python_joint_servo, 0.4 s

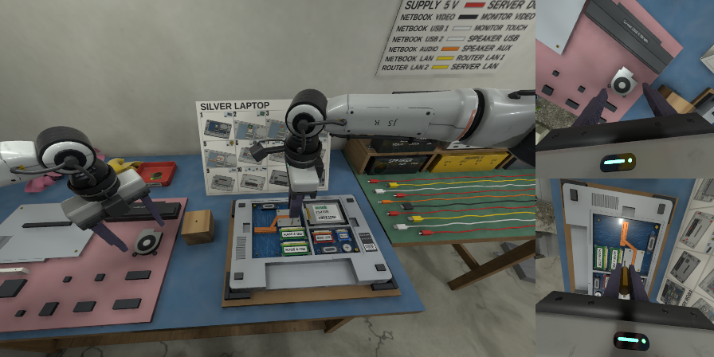R joints 98 23 -100 97 -84 83 160, 448 -66 929, 0 -1 -100, 100 4 0, 17. L joints 95 68 -103 115 -92 81 -85, 403 318 890, 1 0 -100, 75 -67 0, 82. Torso joints 364. Base. Head 0 45. Camera 150 0 1336, 71 0 -71, 0 -100 0
right.servo_j([1.703, 0.397, -1.741, 1.685, -1.465, 1.446, 2.799])
right.gripper.move(0.017)
left.servo_j([1.653, 1.182, -1.802, 1.999, -1.609, 1.414, -1.482])
left.gripper.move(0.082)
torso.move(0.364)
base.move(0.000, 0.000, 0.000)
head.move(-0.001, 0.785)

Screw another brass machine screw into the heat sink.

right.servo_j([1.692, 0.400, -1.757, 1.684, -1.475, 1.420, 2.907])
right.gripper.move(0.000)
left.servo_j([1.652, 1.178, -1.802, 1.993, -1.607, 1.415, -1.485])
head.move(-0.002, 0.785)
